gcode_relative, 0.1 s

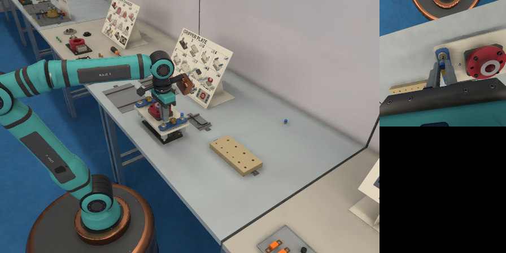R 388 -36 997, 1 0 -100, -21 98 0, 13. Base. Camera 110 -1021 1700, 29 75 -59, 93 -37 -1

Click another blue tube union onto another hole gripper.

G91 G1 X0.0 Y0.5 Z0.0 A0.0 B0.0 C0.0 S0.0
